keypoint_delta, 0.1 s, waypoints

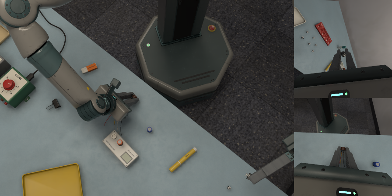R -64 1105 367, 43 82 38, 67 0 -74, 19. L 296 905 62, -78 39 -49, -37 -92 -15, 17. Camera 1122, -1 95 32, 100 1 0

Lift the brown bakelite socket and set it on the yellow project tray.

R500492500512501487486501516 L502499499506516502493485497
